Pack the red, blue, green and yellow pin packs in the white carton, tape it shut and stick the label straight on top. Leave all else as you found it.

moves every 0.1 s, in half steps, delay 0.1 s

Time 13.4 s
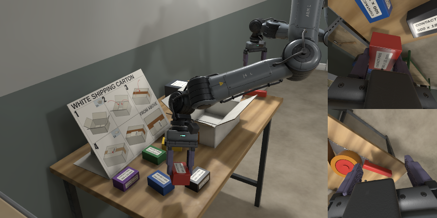C526 R623626634500600500598500520094e704581596 L510637422490585449598517510052e596561443

L504424573483524507500
L505426575483524507500
L506430578483524507500
L505446587487526502500
L509464596496526500500
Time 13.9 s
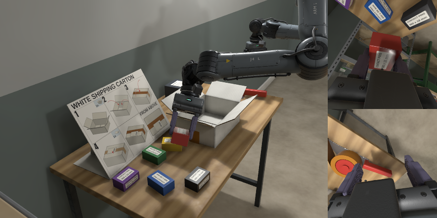C526 R623626634500600500598500520094e704581596 L512617443472575440596523484052e604559439

L512482604505526496500
L513498607508524493500
L511506610508524493500
L514508610508524493500
L514508608511524492500
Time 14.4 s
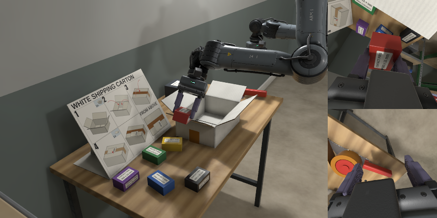C526 R623626634500600500598500520094e704581596 L516615472462579452590520462052e605565446

L516508609511524492500
L515508611511524492500
L515508611511524492500
L517514607511524492500
L519522604511524492500
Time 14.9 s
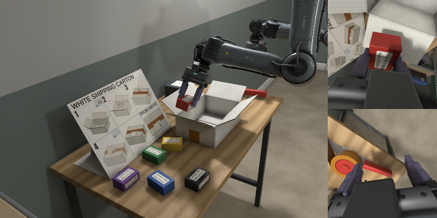C526 R623626634500600500598500520094e704581596 L520618502460586469581518444052e605573459

L525546584507514488500
L529572561502500480500
L532590538496492478500
L531598519496488478500
L524602506498490483500
